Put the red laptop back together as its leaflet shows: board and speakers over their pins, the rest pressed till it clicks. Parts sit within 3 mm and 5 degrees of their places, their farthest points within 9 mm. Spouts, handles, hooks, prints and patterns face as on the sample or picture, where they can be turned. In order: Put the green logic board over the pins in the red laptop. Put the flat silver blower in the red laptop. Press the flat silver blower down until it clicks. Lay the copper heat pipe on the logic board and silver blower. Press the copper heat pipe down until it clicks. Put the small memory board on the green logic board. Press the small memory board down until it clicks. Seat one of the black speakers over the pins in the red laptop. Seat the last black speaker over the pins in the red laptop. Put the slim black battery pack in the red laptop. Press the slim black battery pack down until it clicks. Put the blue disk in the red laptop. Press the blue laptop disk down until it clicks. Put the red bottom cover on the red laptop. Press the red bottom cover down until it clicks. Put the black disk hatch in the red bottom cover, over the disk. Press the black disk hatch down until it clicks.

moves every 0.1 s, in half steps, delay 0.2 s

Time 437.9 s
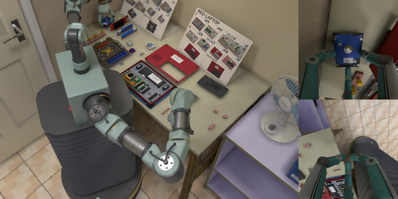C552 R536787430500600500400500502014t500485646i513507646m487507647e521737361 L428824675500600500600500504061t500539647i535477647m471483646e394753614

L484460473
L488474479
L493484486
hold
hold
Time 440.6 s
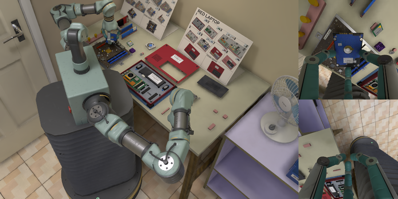C552 R536787430500600500400500502014t500485646i513507646m487507647e521737362 L447810610500600501590500544061t500539647i535477647m471483646e376763607

L592506387498466498500e633416534
L594508385498466498500
L591508381498466498500
L589508381498466498500
L583508380498466498500
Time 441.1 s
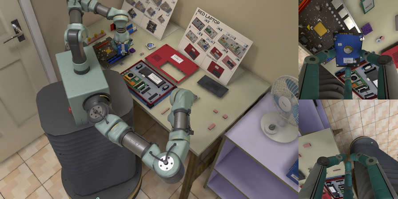C552 R536787430500600500400500502014t500485646i513507646m487507647e521737362 L466812587500600501576499565061t500539647i535477647m471483646e399747615

L581508378498466498500
L577508374498464498500e674488467
L575508372498464498500e671494455
L573506372498464500500
L569506373498466500500
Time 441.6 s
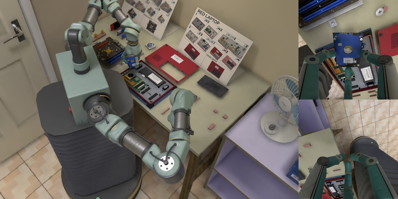C552 R536787430500600500400500502014t500485646i513507646m487507647e521737362 L484814562500600501558499581061t500539647i535477647m471483646e434740613

L567506371498466500500
L565508371498466498500
L563510373498468498500
L561512379500474498500e615520405
L552514396500482498500
